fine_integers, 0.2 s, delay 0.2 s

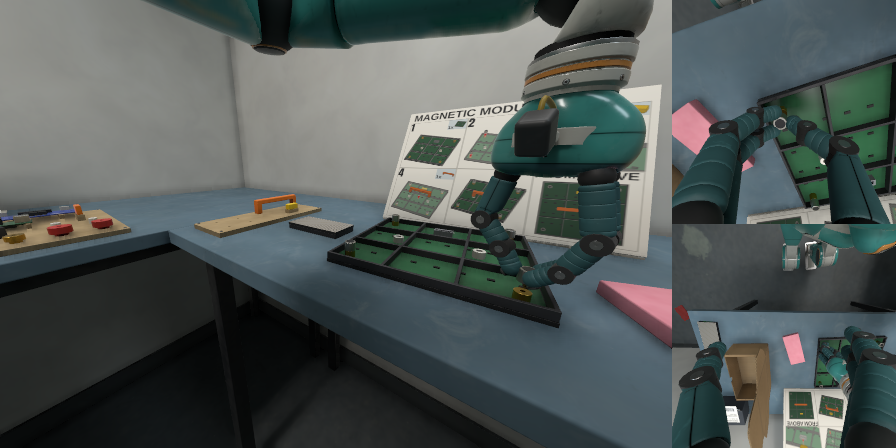R 290 -150 1085, 0 0 -100, 0 100 0, 126, tips 0 -75 146, 12 74 147, -12 74 147. L 442 2 843, 0 0 -100, 38 93 0, 4, tips 0 10 145, 12 -11 146, -12 -11 146. Base. Head 33 16. Camera 172 50 941, 81 52 -27, 54 -84 0
28987,-14979,108464,0,31402,-4,12610,0,-7489,14559,1152,7362,14674,-1151,7362,14674,44201,215,84290,6006,30805,24,417,0,1042,14470,1151,-1067,14595,-1152,-1102,14572,0,0,0,5688,2726

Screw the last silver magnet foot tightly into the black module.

29006,-14994,108456,2,31404,-6,12610,0,-7487,14559,1152,7360,14675,-1151,7360,14675,44225,234,83661,6002,30797,33,0,0,237,14169,1152,-363,14284,-1151,-345,14274,4,7,0,5662,2725
